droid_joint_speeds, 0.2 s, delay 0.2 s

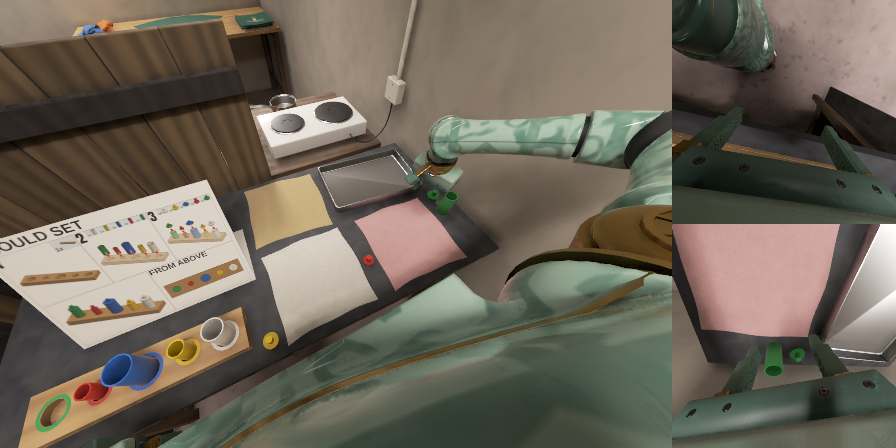R joints 71 80 -89 106 92 -85 131, 390 -484 137, 6 -19 -98, 96 27 1, 68. L joints -31 6 19 141 146 136 121, 171 327 65, 0 0 -100, 1 100 0, 110. Torso joints 381. Base. Head -28 55. Camera 115 -33 627, 50 -26 -82, -46 -89 0

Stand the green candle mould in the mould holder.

[-0.14, 0.03, 0.01, -0.52, 0.07, 0.30, -0.36, 0.38, 0.00, 0.00, 0.01, 0.00, 0.00, 0.00, 0.00, 0.00, 0.000, 0.000, 0.000, 0.00, 0.00, 0.00]
